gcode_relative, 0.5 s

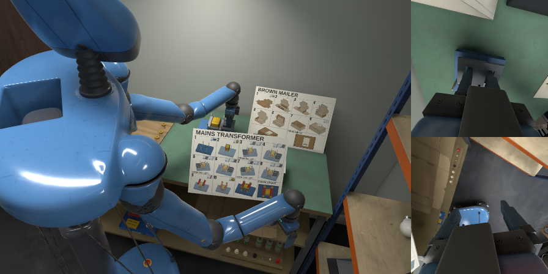R 591 -241 891, 0 0 -100, 0 -100 0, 94. L 672 417 944, 0 0 -100, -58 -81 0, 32. Base. Camera 34 -693 1936, 31 69 -65, 92 -38 4

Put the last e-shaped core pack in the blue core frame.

T2 G91 G1 X-14.4 Y9.5 Z-1.9 A0.0 B0.0 C0.0 S0.2
